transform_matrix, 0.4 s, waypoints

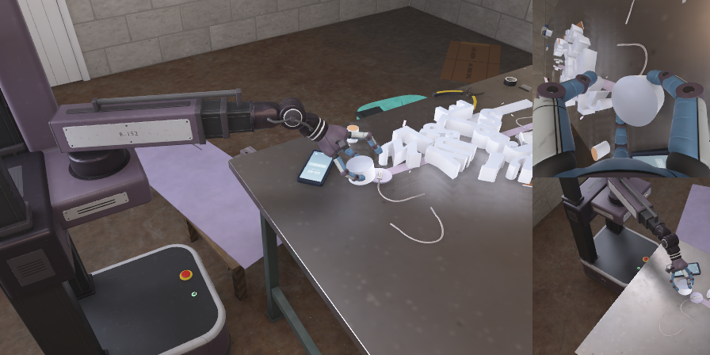R 699 -310 86, 68 -42 -60, -51 31 -80, 80, tips 0 -47 147, 42 24 147, -42 24 147. Camera 68 -1092 806, 31 73 -61, 90 -43 -5
matrix: -0.524 -0.508 0.684 0.699 -0.852 0.314 -0.419 -0.310 -0.002 -0.802 -0.597 0.086; gripper: 0.080; thumb: 0.000 -0.047 0.147; index: 0.042 0.024 0.147; middle: -0.042 0.024 0.147

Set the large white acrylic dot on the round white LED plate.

matrix: -0.508 -0.520 0.686 0.730 -0.861 0.304 -0.407 -0.309 0.004 -0.798 -0.602 0.085; gripper: 0.064; index: 0.029 0.022 0.146; middle: -0.029 0.022 0.146
